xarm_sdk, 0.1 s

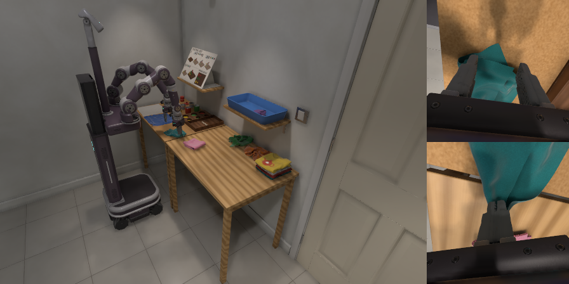R 412 -228 59, 6 0 -100, 90 42 6, 2. L 413 -31 97, -1 -2 -100, 100 3 -1, 59. Base. Camera -290 -1768 951, 48 72 -50, 84 -54 2
right.set_servo_cartesian([411.8, -227.9, 59.0, 176.8, 1.4, 115.1])
right.set_gripper_position(16)
left.set_servo_cartesian([413.1, -30.6, 96.7, -179.4, 1.3, 92.0])
left.set_gripper_position(533)
base.move(0.0, 0.0, 0.0)

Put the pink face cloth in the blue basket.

right.set_servo_cartesian([411.7, -227.9, 58.0, 177.2, 1.7, 121.8])
right.set_gripper_position(14)
left.set_servo_cartesian([421.0, -39.4, 83.6, -179.6, 2.0, 92.0])
left.set_gripper_position(433)
base.move(0.0, -0.2, 0.0)
